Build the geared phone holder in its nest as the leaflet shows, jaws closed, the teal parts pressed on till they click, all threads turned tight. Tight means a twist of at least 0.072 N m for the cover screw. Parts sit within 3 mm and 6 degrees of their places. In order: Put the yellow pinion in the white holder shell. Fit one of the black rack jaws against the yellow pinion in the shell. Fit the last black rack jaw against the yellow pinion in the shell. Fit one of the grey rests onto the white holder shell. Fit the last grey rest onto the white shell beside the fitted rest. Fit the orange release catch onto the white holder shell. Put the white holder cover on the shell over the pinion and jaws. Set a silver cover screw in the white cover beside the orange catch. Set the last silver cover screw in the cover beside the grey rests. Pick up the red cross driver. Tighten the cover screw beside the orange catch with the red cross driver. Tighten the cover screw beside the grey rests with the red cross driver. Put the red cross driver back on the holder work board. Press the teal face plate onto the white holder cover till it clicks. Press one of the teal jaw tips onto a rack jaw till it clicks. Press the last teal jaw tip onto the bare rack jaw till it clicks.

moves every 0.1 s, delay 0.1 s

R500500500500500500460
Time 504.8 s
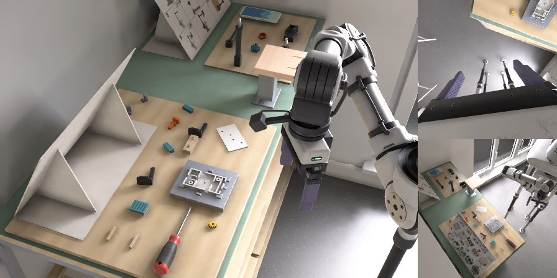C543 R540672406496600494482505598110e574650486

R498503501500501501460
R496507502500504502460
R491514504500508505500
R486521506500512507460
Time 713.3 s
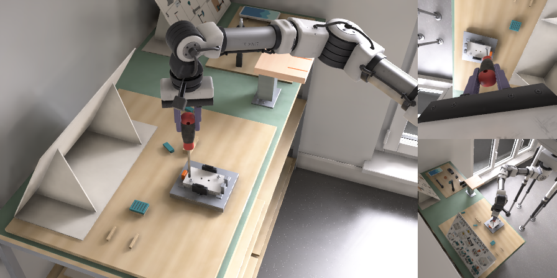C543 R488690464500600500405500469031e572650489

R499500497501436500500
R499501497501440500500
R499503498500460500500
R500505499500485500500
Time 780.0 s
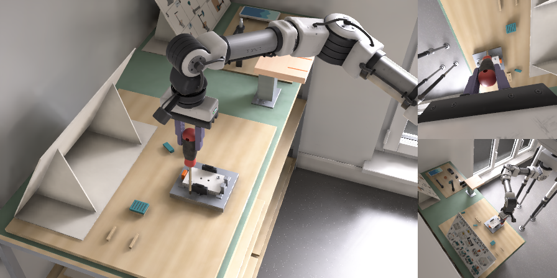C543 R490687447500600501407500536031e569644485

R491522474516500494500
R490526471519500493500
R490527472519500494500e469498452
R491526473519500494500e472497448
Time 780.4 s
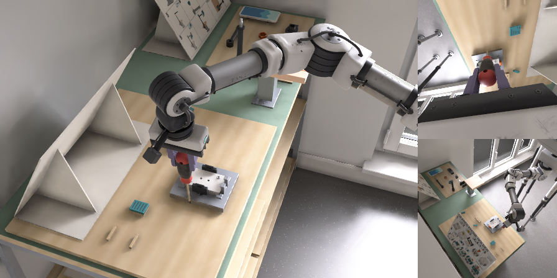C543 R487695438508597521406500534031e559644472

R490525472517500495500e474504447
R488528467508500498500e479514457
R487534462497500501500
R487542463488500504500
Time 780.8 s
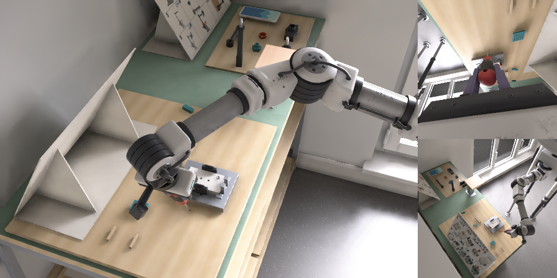C543 R482706423514590541406499534032e547647449

R487547467483500505500
R489547473482500505507
R492542477483500506500
R494537484485501506500
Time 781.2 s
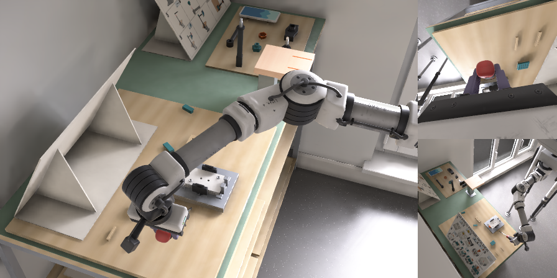C543 R477724411508597523406500534032e545658449

R496532489487501505500
R497526493488500504500
R498520495489500503500
R499515497491500503500
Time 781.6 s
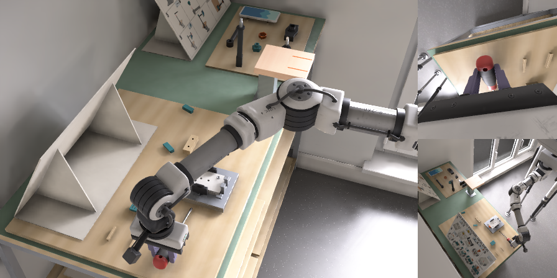C543 R475736406502600507406499534032e547665455

R499512498494500502500
R499507499
hold
R500503500
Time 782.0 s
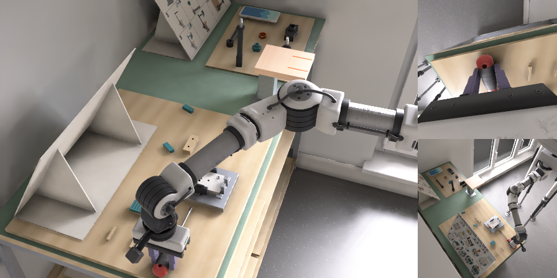C543 R475739406500600500406500534032e548667457

hold
hold
R500500500
hold
hold
hold
R500501500500500500513
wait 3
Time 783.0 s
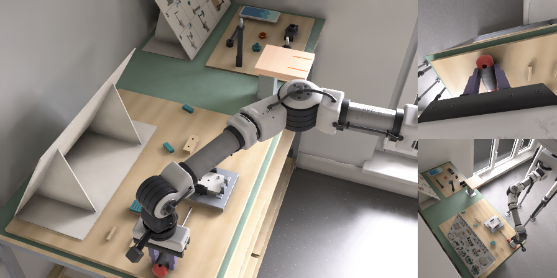C543 R475739406500600500406500534032e548667457

hold
hold
hold
hold
